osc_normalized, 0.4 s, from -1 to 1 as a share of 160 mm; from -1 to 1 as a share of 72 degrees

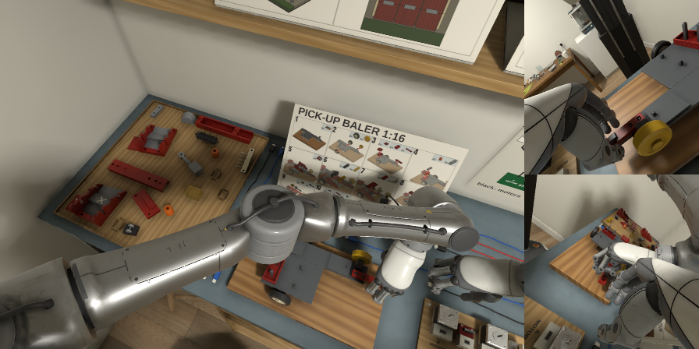R 633 -251 148, 0 1 -100, -23 97 1, 40, tips 14 23 134, 25 79 135, 6 79 135, -11 79 131. L 584 -122 80, -2 1 -100, 99 15 -1, 26, tips 15 -30 134, 25 -72 135, 7 -72 135, -11 -45 65. Base. Camera 274 -42 852, 42 35 -84, 61 -79 -2

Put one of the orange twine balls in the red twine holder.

[0.000, 0.000, 0.000, 0.000, 0.000, 0.000, 0.23, 0.000, 0.000, 0.000, 0.000, 0.000, 0.000, 0.000, 0.000, 0.000, 0.000, 0.000, 0.000, -0.007, 0.001, 0.000, 0.000, 0.000, 0.000, 0.49, 0.000, 0.000, 0.000, 0.000, 0.000, 0.000, 0.000, 0.000, 0.000, 0.000, 0.016, 0.024, 0.000, 0.000, 0.000]
